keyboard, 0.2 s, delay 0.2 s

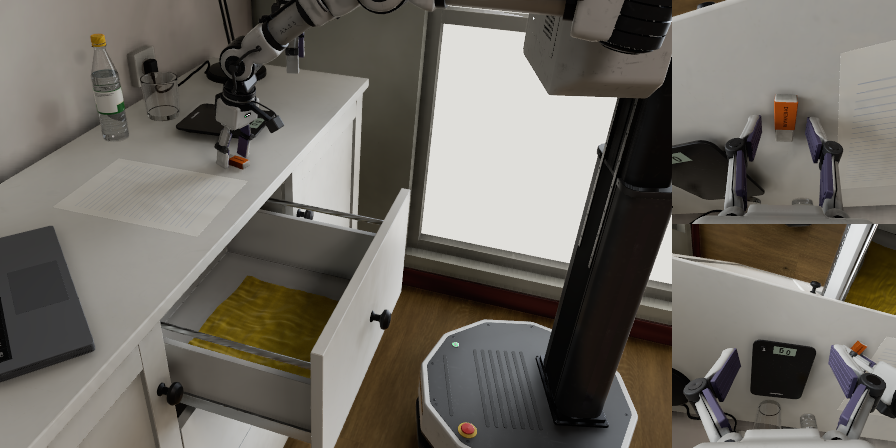R -80 451 1337, 0 100 0, -6 0 -100, 96. L -204 591 1175, -17 98 12, -56 0 -83, 51. Camera 1532, 1 54 84, 100 -2 0

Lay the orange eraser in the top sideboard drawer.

L> a1 x51
